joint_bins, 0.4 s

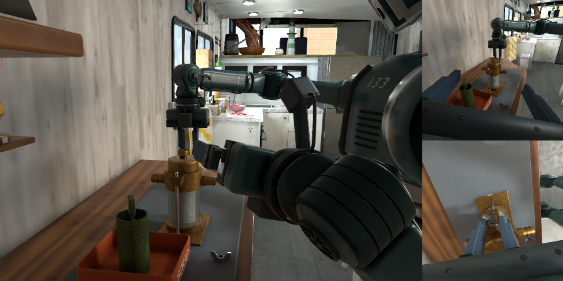R joints 96 29 -89 79 -85 96 134, 534 -144 1108, -1 0 -100, -99 -10 1, 24. L joints -11 31 46 136 -64 77 -51, 323 257 1208, 52 -85 -7, -83 -49 -26, 110. Torso joints 482. Base. Camera 258 666 1316, 25 -95 -20, -97 -25 0

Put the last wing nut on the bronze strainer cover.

138 129 136 148 136 139 109 62 128 128 128 128 128 128 128 255 128 128 128 128
